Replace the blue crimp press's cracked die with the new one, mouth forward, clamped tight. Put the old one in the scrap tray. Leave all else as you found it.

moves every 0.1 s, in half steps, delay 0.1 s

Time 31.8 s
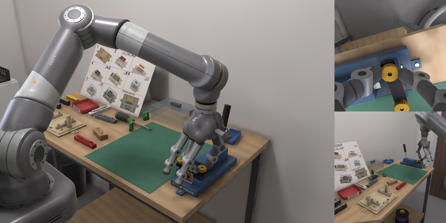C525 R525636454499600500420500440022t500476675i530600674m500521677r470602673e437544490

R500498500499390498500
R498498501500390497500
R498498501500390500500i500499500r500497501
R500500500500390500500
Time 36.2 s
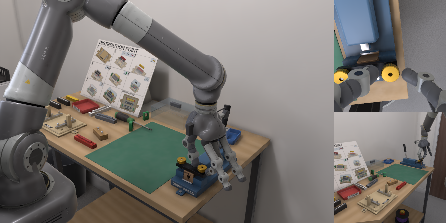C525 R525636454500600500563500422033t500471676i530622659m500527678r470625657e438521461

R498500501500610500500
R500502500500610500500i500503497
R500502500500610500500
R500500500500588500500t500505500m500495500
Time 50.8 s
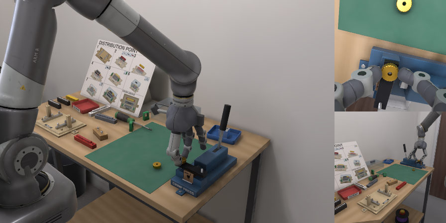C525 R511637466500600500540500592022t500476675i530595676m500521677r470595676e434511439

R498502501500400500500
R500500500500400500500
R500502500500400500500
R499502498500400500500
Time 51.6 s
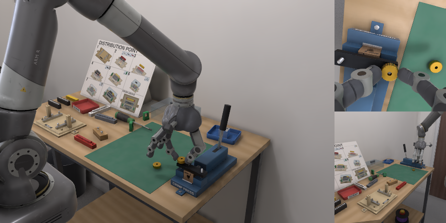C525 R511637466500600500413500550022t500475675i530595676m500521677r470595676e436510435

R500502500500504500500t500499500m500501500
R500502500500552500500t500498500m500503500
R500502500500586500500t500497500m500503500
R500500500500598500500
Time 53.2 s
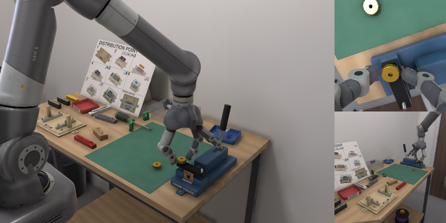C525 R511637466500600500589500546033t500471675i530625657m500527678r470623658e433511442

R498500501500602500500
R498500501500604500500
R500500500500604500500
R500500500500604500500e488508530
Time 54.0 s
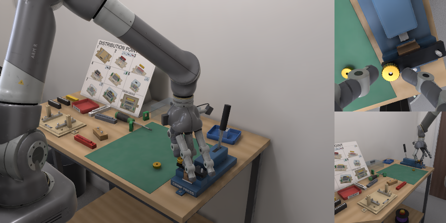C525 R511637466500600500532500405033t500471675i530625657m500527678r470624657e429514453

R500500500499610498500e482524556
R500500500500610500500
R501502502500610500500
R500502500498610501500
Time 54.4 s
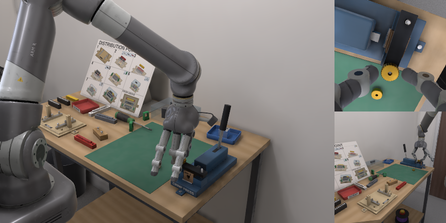C525 R511637466500600500458500409033t500471675i530625657m500527678r470624657e424519464

R500500500498610501500
R500500500500608500500
R500500500500608500500
R500500500500610500500
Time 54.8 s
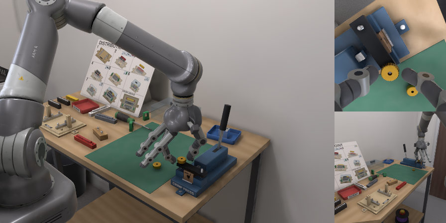C525 R511637466500600500404500473033t500471675i530625657m500527678r470624657e420530480

R500502500500580500500t500504500m500496500
R502502499500534500500
R500500497m500496500e500512510
Rt500501500m500499500
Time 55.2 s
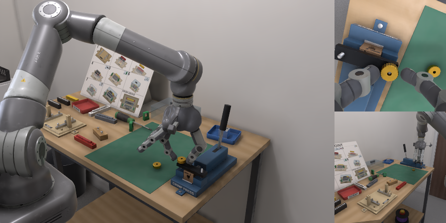C525 R511637466500600500409500541029t500473675i530625657m500525678r470624657e419541491

Rt500503499i500498501m500495498r500498502
Rt500506498i500494505m500490497r500496504
Rt500507498i500493506m500489497r500493506
Ri500492506r500492506
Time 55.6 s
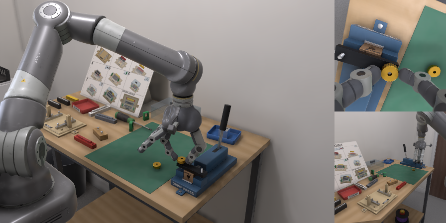C525 R511637466500600500408500540023t500475675i530622659m500521677r470623658e419542492

Rt500507498i500492506r500492506
R500500500500470500500i500492506r500492506
R500500500500424500500i500492505r500492505
R500500500500398500500i500492505r500492505
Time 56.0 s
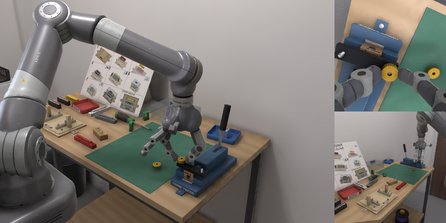C525 R511637466500600500405500531022t500475675i530613666m500521677r470614665e419540491

R500500500500390500500i500492505r500492505
R500500500500388500500i500492505r500492505e515438423
R500500500500390500500i500492505m500490497r500492504
R500498500500390500500i500494503r500491504
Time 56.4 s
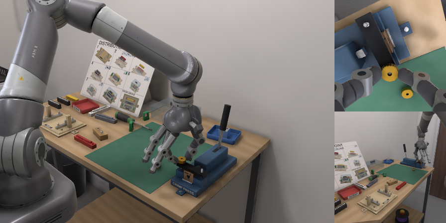C525 R511637466500600500413500451022t500476675i530604672m500521677r470604671e422526476

R500500500500390500500r500493504
R500500500500390500500
R498500501500390500500i500498501
R500500503500390500500
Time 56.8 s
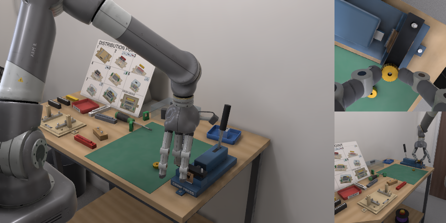C525 R511637466500600500480500402022t500476675i530598675m500521677r470596676e426517461

R498500501500390500500
R498500501500392500500
R498500501501394502500
R498500501501396502500
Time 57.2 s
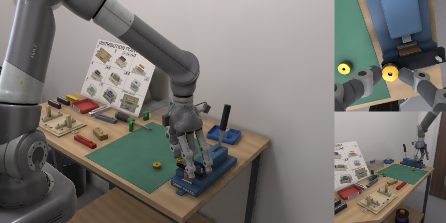C525 R511637466500600499561499421022t500476675i530596676m500521678r470595677e429513451

R498500501500396500500
R498500501500396500500
R498500501501398502500
R500500500501400502500
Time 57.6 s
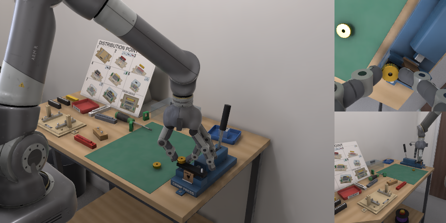C525 R511637466501600500598499481022t500476675i530596676m500521678r470595677e432512444

R500500500500400500500
R498500501500400500500
R498500501500400500500
R500500500500400500500
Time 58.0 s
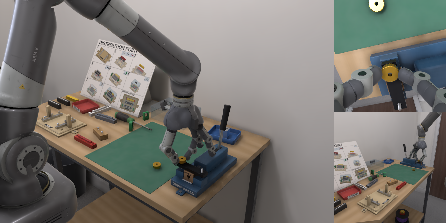C525 R511637466500600500583500556022t500476675i530596676m500521678r470595677e433511440

R498500501500400500500
R498500501498400501500
R500500500498400501500
R499500498500398500500e502500496
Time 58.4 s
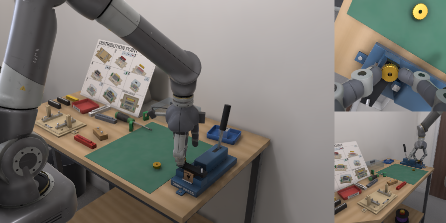C525 R511636466500600500510500599022t500476675i530596676m500521677r470595677e435511437

R499500498500398500500
R500500500500400500500
R500500500500402500500
R500500500500402500500
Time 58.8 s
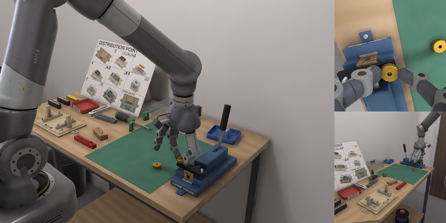C525 R511636466500600500437500577022t500476675i530596676m500521677r470595677e436511436

R500500500500408500500t500505499m500492497
R500500500500440500500t500502500m500497499
R500500500500482500500t500499500m500501500
R500500500500534500500t500498500m500502500
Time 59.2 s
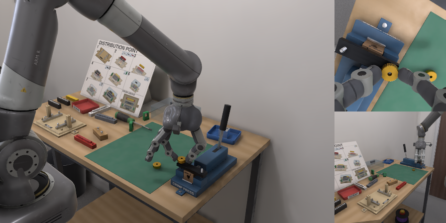C525 R511636466500600500404500527022t500475675i530596676m500521677r470595677e436510434

R500500500500578500500t500497500m500503500
R500500500500596500500t500497500m500503500
R500500500500600500500
R500500500500600500500i500511494m500503500r500511494
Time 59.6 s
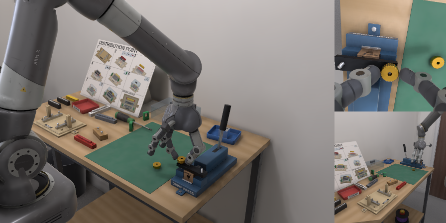C525 R511636466500600500425500566028t500473676i530596676m500524678r470595677e436510435

R500500500500600500500t500499500i500517490r500517491
R500500500500600500500i500520487r500522486
R500500500500600500500t500499500i500516489r500519487e493502516
R500500500500600500500i500513490r500511492
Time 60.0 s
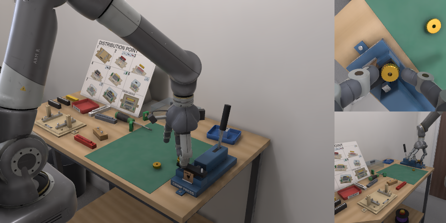C525 R511636466500600500484500599032t500471676i530607670m500527678r470607670e435511437

R498500501500600500500i500509493r500508493
R500500497500600500500
R499500498500600500500r500504496
R498500501500600500500i500501499r500503497
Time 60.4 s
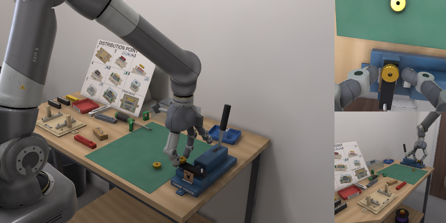C525 R511636466500600500566500575033t500471676i530624658m500527678r470620661e434511440

R500500500500600500500r500503497
R502500499500600500500r500503497
R500500500500602500500r500503497e491504523
R500500500500604500500r500503497
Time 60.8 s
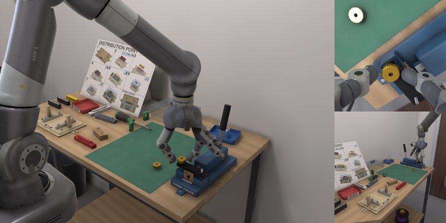C525 R511637466500600500600500507033t500471676i530625657m500527678r470618662e432512443

R498500501500604500500r500503497
R500500500500604500500r500503497
R500500500500606500500r500504496
R500500500500608500500r500505496
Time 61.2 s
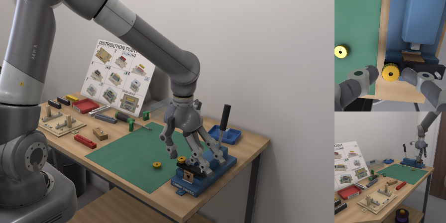C525 R511637466500600500580500440033t500471676i530625657m500527678r470616664e430513449

R500500500500608500500r500506495e486514543
R500500500500610500500
R500500503498610501500r500505496
R500500500498610501500r500505496
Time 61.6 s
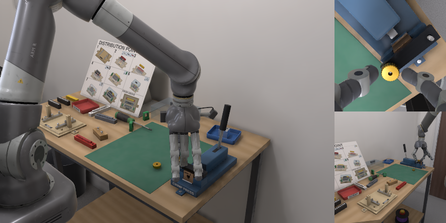C525 R511636466500600501498501400033t500471676i530625657m500527678r470619662e427516457

R502500499499610498500r500505496
R500500500499610498500r500503497
R500500500500610500500
R500502500500608500500
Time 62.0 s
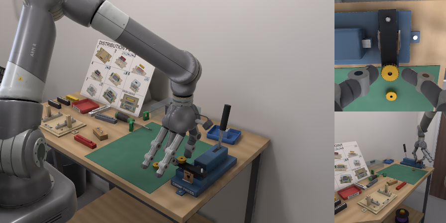C525 R510636466500600500422500437033t500471676i530625657m500527678r470623659e422523471

R500502500500608500500
R500500500500610500500
R500500500500596500500t500505500m500496500
R502502499500554500500
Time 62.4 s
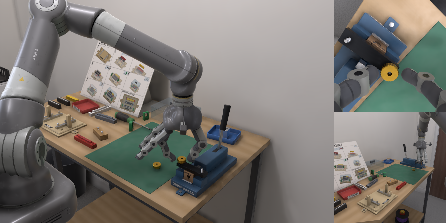C525 R510636466500600500402500518033t500471676i530625657m500527678r470624657e419536487

Rm500496500e503518513
Rt500501500
Rt500503499i500496503m500495499r500497503
Rt500506498i500493506m500491497r500493506
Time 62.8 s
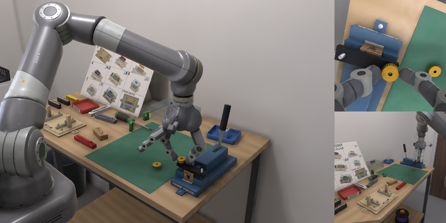C525 R511637466500600500409500541026t500474676i530625657m500523678r470624657e419542492

Rt500507498i500493506m500490497
R500498500500486500500t500508498i500492506m500489497r500492506
R499498498500444500500t500507498i500492506r500492506
R499500498500404500500t500507498i500492506r500492506
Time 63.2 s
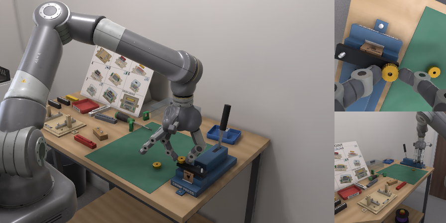C525 R511637466500600500407500536022t500476675i530617663m500521677r470617663e419541492

R500500500500390500500i500492505r500492505
R500498500500390500500i500492505r500492505
R500498500500390500500i500492505r500492505
R500500500500390500500i500492505r500492505
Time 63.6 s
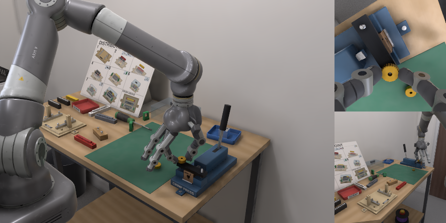C525 R511637466500600500409500459022t500476675i530607670m500521678r470608670e421528478

R500500500500390500500i500492504r500493504
R500498500500390500500
R500498500500390500500
R500500500500390500500i500496501r500498501
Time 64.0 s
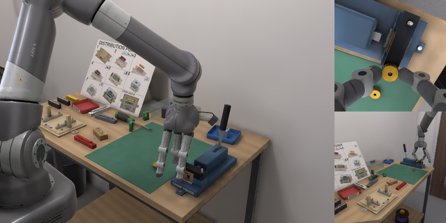C525 R511636466500600500472500404022t500476675i530598675m500521678r470600675e425518463

R500500500500390500500
R500498500500392500500
R498498501500392500500
R498500501501394502500
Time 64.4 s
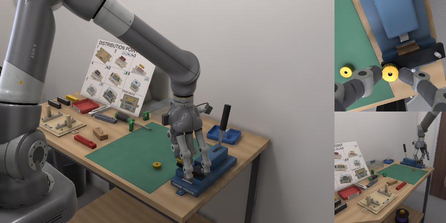C525 R511636466500600500554500416022t500476675i530594676m500521678r470598675e429514452

R500500500501396502500
R500500500500396500500
R498498501500398500500
R500500500500398500500
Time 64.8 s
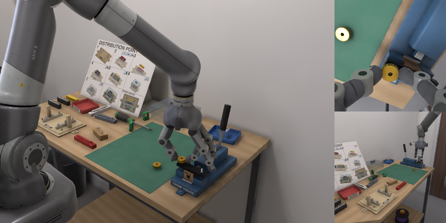C525 R511636466500600500598500483022t500476675i530594676m500522678r470598675e431512445

R500500500500398500500
R498498501500400500500
R500500500501400502500
R500500500501400502500
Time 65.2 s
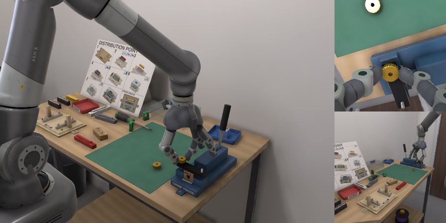C525 R511636466501600500582500558022t500476675i530594676m500522678r470598675e433511441

R498498501500400500500
R498498501500400500500
R500500500500400500500
R500500500500400500500
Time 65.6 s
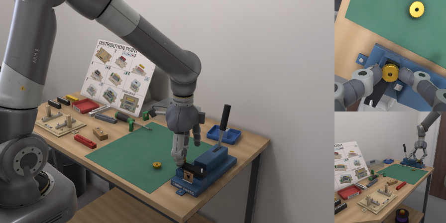C525 R511636466500600500518500598022t500476675i530594676m500521678r470598675e434511438

R500500500500400500500
R500500500500400500500
R500498500500400500500e500498497
R500500500500400500500
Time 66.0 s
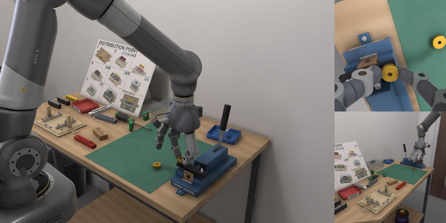C525 R511636466500600500452500587022t500476675i530594676m500521678r470598675e436510435

R500500500499402498500
R500500500500426500500t500503499m500495498
R500500500500466500500t500501500m500500501
R500500500500514500500t500499500m500502500
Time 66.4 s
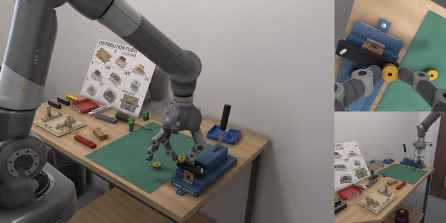C525 R511636466500600500404500527022t500476676i530594676m500521678r470598675e436510434

R498500501500562500500t500497500m500503500
R498500501500590500500t500496500m500504500
R500500500500598500500t500496500i500502499m500504500r500502499
R499500498500600500500
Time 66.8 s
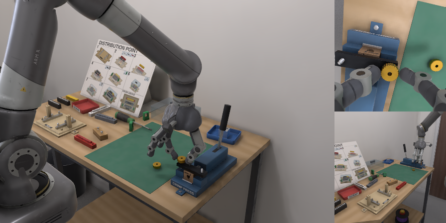C525 R511636466500600500420500560028t500473676i530594676m500524678r470598675e436510435

R500500500500602500500t500499500i500513493r500513492
R500500500500602500500i500517491r500516490
R500500500500600500500i500521488r500516490
R500500500500600500500i500514491r500515489
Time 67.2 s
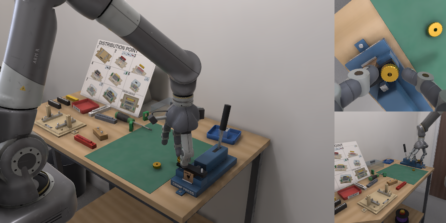C525 R511636466500600500486500599033t500471676i530604671m500527678r470608670e435510437

R500500500500600500500i500512491r500510491e493502516
R500500500500600500500i500508493
R500500500500600500500i500506495r500505496
R502500499500600500500i500504497r500503497
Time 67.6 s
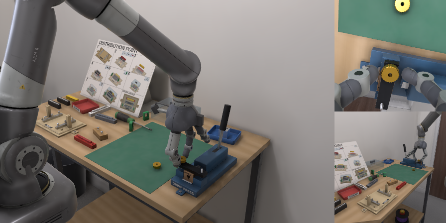C525 R511636466500600500560500580033t500471676i530621660m500527678r470619662e434511440

R500500500500600500500
R500500500500600500500r500505496
R500500500500600500500r500505496
R500500500500602500500e489504524
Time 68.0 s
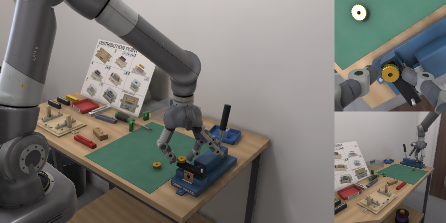C525 R511636466500600500597500524033t500471676i530625656m500527678r470618663e432511443

R498500501500604500500r500504496
R498500501500604500500
R500500500500606500500
R500502500500606500500
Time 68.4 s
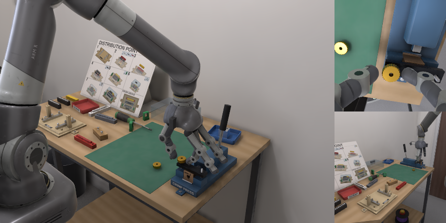C525 R511636466500600500579500439033t500471676i530625657m500527678r470623658e430513448

R500502500500608500500
R500500500500610500500e483518545
R500500500500610500500
R500500500499610498500
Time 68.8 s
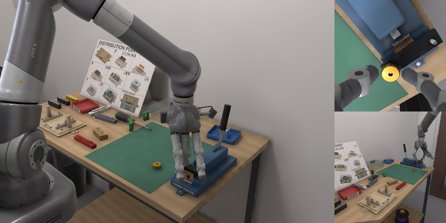C525 R511637466500600501506501400033t500471676i530625657m500527678r470624657e427515456

R502500499498610501500
R500500500500610500500
R500502500500610500500
R497500500500608500500
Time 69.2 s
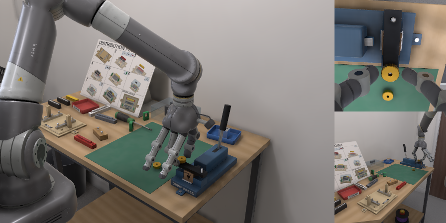C525 R511636466500600500428500431033t500471676i530625657m500527678r470624657e423522470

R500500500498608501500
R500502500500610500500
R501502502500606500500t500503500m500497500
R502500499500570500500t500505500m500494500
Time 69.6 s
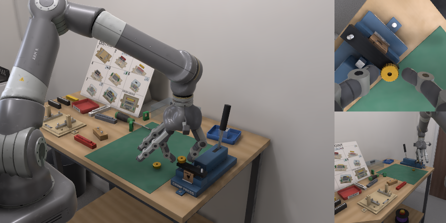C525 R511636466500600500400500509033t500471676i530625657m500527678r470624657e419535486

R502500499500526500500t500505500e502526522
R499500498501504502500t500501500m500498500
Rt500503499i500499501m500495498r500498502
Rt500506498i500495504m500491497r500494505
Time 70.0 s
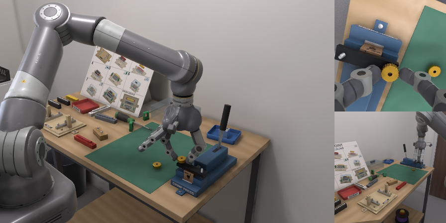C525 R511636466500600500409500541026t500474676i530625657m500523679r470624657e419543493

Rt500508498i500491508m500488496r500493506
R500500500500498500500t500508497r500492506
R500500500500462500500t500511496i500492506m500485494r500492506
R499500498500418500500i500492506r500492506
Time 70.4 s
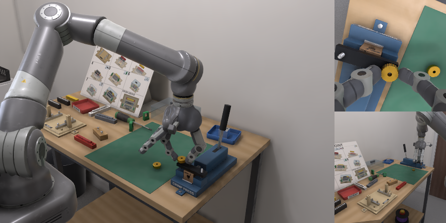C525 R511637466500600500408500540023t500475676i530619662m500521678r470619661e419543493

R499500498500396500500t500511496i500492506m500483494r500492505
R500500500500392500500i500492505m500484494r500492505
R500498500500390500500i500495503r500492505
R500498500500390500500i500498501r500492505
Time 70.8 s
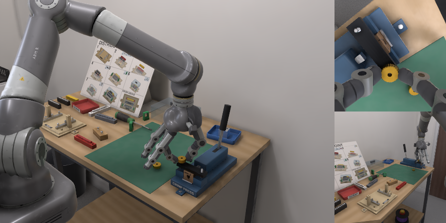C525 R511637466500600500405500469021t500476675i530609670m500521677r470608669e421530481

R500500500500392500500i500496502r500492505
R500500500502392499500i500495503r500492504
R500498500502392499500
R500498500500392500500t500511497i500496502
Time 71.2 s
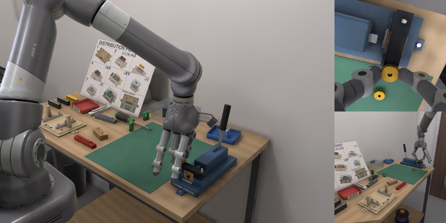C525 R511637466500600500461500408021t500476675i530604672m500521677r470599674e424519465

R498500501500392500500i500498501r500497501
R498498501500394500500
R500498500500394500500i500498501
R500500500500392500500
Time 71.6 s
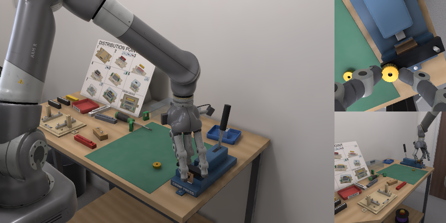C525 R511637466500600500543500410021t500476675i530600674m500521677r470595676e428514454

R498500501500394500500
R498498501501396502500
R500500500501396502500
R500500500500396500500
